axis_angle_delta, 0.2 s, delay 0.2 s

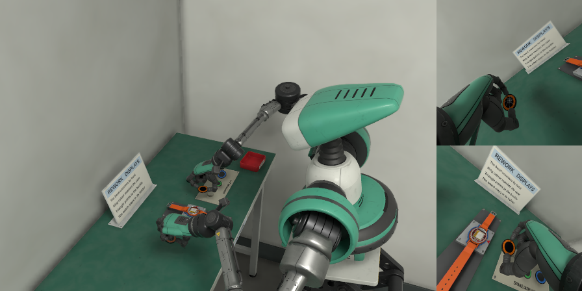R 503 -104 68, -1 1 -100, 100 -4 -1, 20, tips 17 22 107, 17 71 108, 6 44 64, -10 41 57, -21 41 52. L 489 199 114, 36 -2 -93, -93 5 -36, 21, tips 17 -22 107, 17 -70 109, 6 -45 63, -10 -43 56, -22 -42 50. Base. Camera 38 1015 1048, 29 -79 -54, -94 -35 1

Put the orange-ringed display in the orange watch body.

right position: 0.9 7.0 -1.5; rotation: -0.18 -0.18 0.97 1.3; gripper: 0.5; thumb: 0.0 0.5 -0.1; index: 0.1 -0.5 -0.2; middle: 0.0 0.0 0.0; ring: -0.1 0.2 -0.1; little: 0.0 0.0 0.0
left position: 0.0 0.0 0.0; rotation: -0.83 0.18 -0.53 0.1; gripper: 0.6; thumb: -0.1 -0.4 -0.2; index: 0.1 0.7 -0.3; middle: 0.0 0.0 0.0; ring: 0.0 0.0 0.0; little: 0.0 0.0 0.0
base: 0.0 0.0 0.0
